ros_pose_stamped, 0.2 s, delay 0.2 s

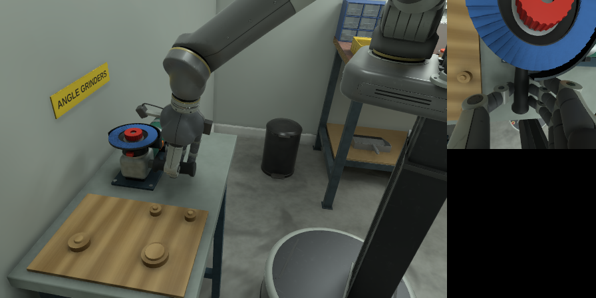R 454 441 60, 21 -7 -98, 35 -93 14, 23, tips 0 -24 175, 30 22 177, 0 22 177, -30 22 177. Camera 53 947 512, 40 -74 -53, -87 -50 4
pose: {position: {x: 0.4540, y: 0.4407, z: 0.0600}, orientation: {x: 0.976, y: 0.185, z: 0.098, w: 0.052}}
gripper: {position: 0.0230}
thumb: {thumb_x: 0.0000, thumb_y: -0.0241, thumb_z: 0.1752}
index: {index_x: 0.0303, index_y: 0.0218, index_z: 0.1774}
middle: {middle_x: 0.0000, middle_y: 0.0222, middle_z: 0.1771}
ring: {ring_x: -0.0303, ring_y: 0.0216, ring_z: 0.1770}

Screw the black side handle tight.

pose: {position: {x: 0.4543, y: 0.4375, z: 0.0600}, orientation: {x: 0.978, y: 0.170, z: 0.069, w: -0.102}}
gripper: {position: 0.0079}
thumb: {thumb_x: 0.0000, thumb_y: 0.0014, thumb_z: 0.1634}
index: {index_x: 0.0303, index_y: 0.0072, index_z: 0.1725}
middle: {middle_x: 0.0000, middle_y: 0.0080, middle_z: 0.1723}
ring: {ring_x: -0.0303, ring_y: 0.0087, ring_z: 0.1730}
